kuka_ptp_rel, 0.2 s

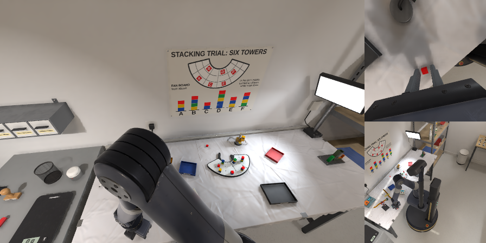R joints -59 44 112 0 24 91, 235 295 14, 0 0 -100, -52 -85 0, 28. Torso joints 470. Base. Head -8 38. Camera 26 143 758, 78 -11 -61, -14 -99 0

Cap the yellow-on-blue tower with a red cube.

PTP_REL {A1 -0.06, A2 -0.01, A3 -0.17, A4 -0.05, A5 0.24, A6 -0.40}
GRIP(0.0)
